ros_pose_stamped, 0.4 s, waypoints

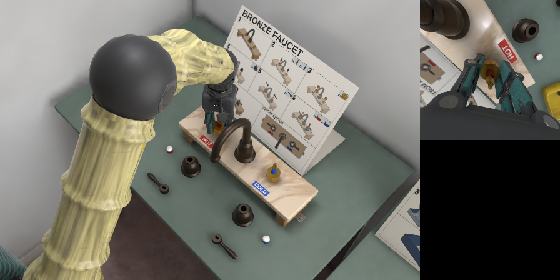R 707 -355 113, 0 0 -100, -9 100 0, 32. Camera -13 -563 1129, 54 18 -82, 29 -96 -1
pose: {position: {x: 0.7070, y: -0.3549, z: 0.1131}, orientation: {x: 0.048, y: -0.999, z: -0.001, w: 0.000}}
gripper: {position: 0.0323}

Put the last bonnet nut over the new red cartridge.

pose: {position: {x: 0.7065, y: -0.3535, z: 0.1118}, orientation: {x: -0.061, y: -0.998, z: 0.004, w: 0.003}}
gripper: {position: 0.0230}
